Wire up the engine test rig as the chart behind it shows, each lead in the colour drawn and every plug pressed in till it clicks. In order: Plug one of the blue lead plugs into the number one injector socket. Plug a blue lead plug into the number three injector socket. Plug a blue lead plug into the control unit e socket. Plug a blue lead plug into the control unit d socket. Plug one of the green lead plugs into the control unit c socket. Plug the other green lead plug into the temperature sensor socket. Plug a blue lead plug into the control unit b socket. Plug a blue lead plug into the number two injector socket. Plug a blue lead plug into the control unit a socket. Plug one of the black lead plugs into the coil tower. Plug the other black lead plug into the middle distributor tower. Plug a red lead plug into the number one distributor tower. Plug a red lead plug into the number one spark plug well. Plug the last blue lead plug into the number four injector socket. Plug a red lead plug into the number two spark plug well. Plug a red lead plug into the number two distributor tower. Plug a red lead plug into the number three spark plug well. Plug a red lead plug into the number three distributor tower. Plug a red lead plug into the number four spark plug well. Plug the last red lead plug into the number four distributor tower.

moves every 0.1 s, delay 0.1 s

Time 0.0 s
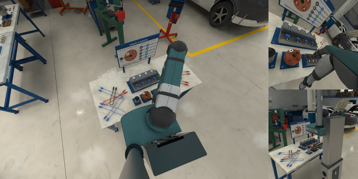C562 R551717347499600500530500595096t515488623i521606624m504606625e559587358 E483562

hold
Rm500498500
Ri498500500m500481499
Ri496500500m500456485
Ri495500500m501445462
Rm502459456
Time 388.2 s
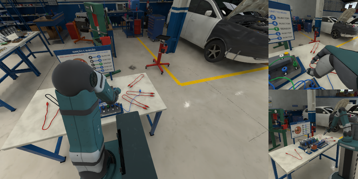C545 R458650394455579541563496577010t515529624i515565626m506543574e464537303 E397545

hold
hold
hold
hold
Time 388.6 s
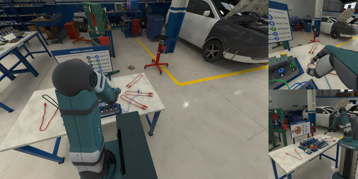C545 R458650394455579542563495577010t515529624i515565626m506543574e465537303 E397545

hold
R495500499500499500500t500499501i500501500
R473500497497493499500t500498501i500502500
R447501495494487499500t500498500
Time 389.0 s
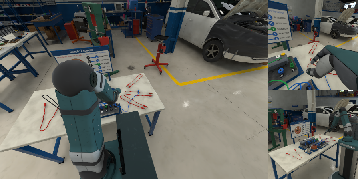C545 R457651394455579541562496578011t515528624i515565626m506543574e463536303 E397545

R431501493493483498500
R427501492493482498500
R427500492493482498500
R425501492493482498500
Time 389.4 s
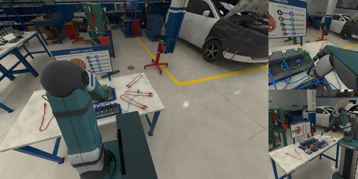C545 R431651391450584522543502590013t515527624i515567626m506543574e456536302 E397545

R424501491493483497500
R424501491493483497500
R425501491493484497500
R424501490493484496500
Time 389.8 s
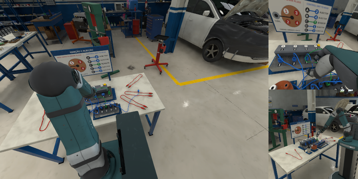C545 R405652388451587504524509597013t515527624i515567626m506543574e449538304 E397545

R424501490494484496500
R424502490495485496500
R425506490495486496500
R428514490495487496500
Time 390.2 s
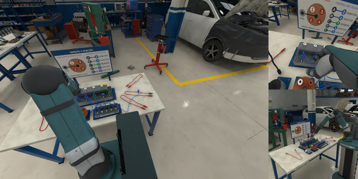C545 R373653383458589484501518598013t515527624i515567626m506543574e434545309 E397545

R436529491497489497500
R448542493498492498500
R462544494499495500500
R474539496500497501500
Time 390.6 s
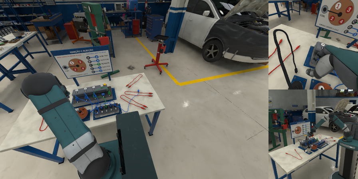C545 R350665380465590475488523597013t515527624i515567626m506543574e420559316 E397545

R482531496501498501500
R488523498500498500500
R493512499
hold
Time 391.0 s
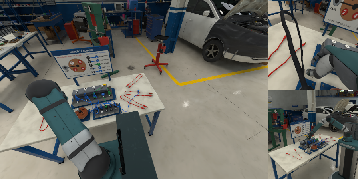C545 R343677379466590473485523596013t515527624i515567626m506543574e415566319 E397545

R500500500501500501500
hold
R500500500
R499502499
